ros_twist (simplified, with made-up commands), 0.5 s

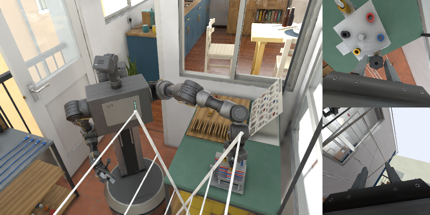R 344 -174 785, 81 19 55, -31 -67 68, 50. L 633 425 965, 0 0 -100, 99 11 0, 47. Base. Camera 1220 -90 1862, -77 23 -59, 33 94 -6

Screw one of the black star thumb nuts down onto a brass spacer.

right_twist: {linear: {x: 0.000, y: 0.000, z: 0.000}, angular: {x: 0.00, y: 0.00, z: 0.00}}
right_gripper: {position: 0.050}
left_twist: {linear: {x: 0.000, y: 0.000, z: 0.001}, angular: {x: 0.00, y: 0.01, z: 1.37}}
left_gripper: {position: 0.040}
cmd_vel: {linear: {x: 0.000, y: 0.000}, angular: {z: 0.000}}
